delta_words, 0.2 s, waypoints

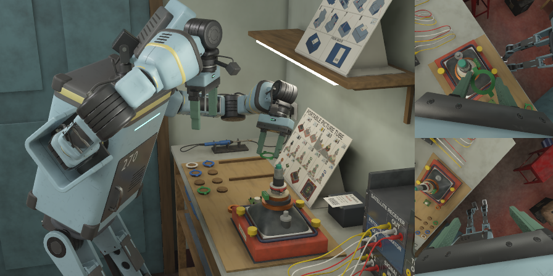R -14 400 1251, 0 100 0, -34 0 -94, 110. L 187 640 1608, -28 87 -41, -84 -1 55, 51. Base. Camera 926, -1 34 94, 100 2 0

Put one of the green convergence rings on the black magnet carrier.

R right 0 tipaway 0 L right 20 up 12 near 39 tipaway 0 close 10
